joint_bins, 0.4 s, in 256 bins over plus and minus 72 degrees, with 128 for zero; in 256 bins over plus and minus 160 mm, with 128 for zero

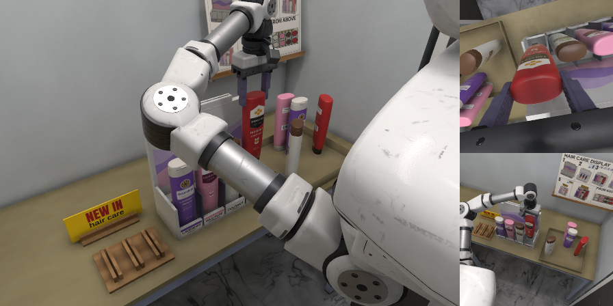R joints -18 110 72 91 69 106 111, 661 -263 341, 0 0 -100, 20 98 0, 62. Torso joints 688. Base. Camera 181 352 701, 56 -61 -57, -74 -68 0

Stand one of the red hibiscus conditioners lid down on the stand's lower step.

126 121 134 135 133 122 127 130 128 128 128 128
